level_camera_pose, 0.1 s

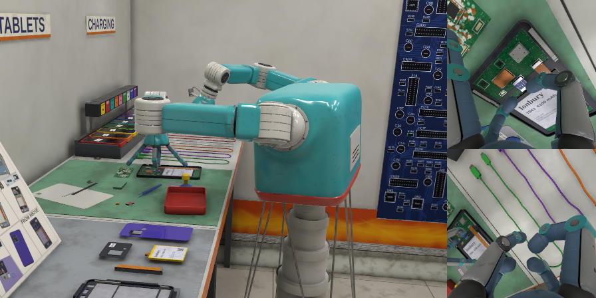R -89 388 1778, -35 94 2, 94 35 -2, 6, tips 0 0 123, 19 0 91, 0 19 91, -19 0 91. L -199 480 1594, 3 100 0, 2 0 100, 20, tips 0 16 111, 93 0 112, 0 -17 110, -93 0 111. Base. Camera 1303, 1 25 97, 100 -4 0
R478597695465594502594535498006t500500500i500500500m500500500r500500500 L450620648503600500502500600020t500500500i500500500m500500500r500500500 B500500500

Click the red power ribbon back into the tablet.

Ri500500501m500501500r500500501 L450620648503600500502500600021t500501500i503500498m500499501r497500498
